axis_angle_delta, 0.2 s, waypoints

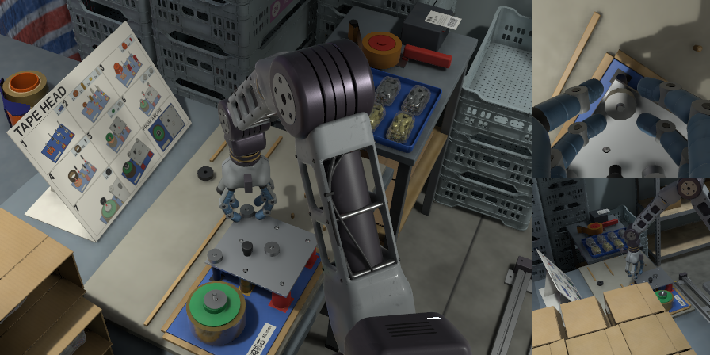R 702 -322 107, 1 -1 -100, -83 -56 0, 29, tips 18 -23 147, 18 22 147, -18 22 146, -18 -22 147. Base. Camera 232 489 1169, 32 -61 -72, -89 -46 0

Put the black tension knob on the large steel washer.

position: 0.5 -0.3 1.7; gripper: 3.1; thumb: 0.0 -0.1 0.0; index: 0.0 0.1 0.0; middle: 0.0 0.1 0.0; ring: 0.0 -0.1 0.0
base: 0.0 0.0 0.0
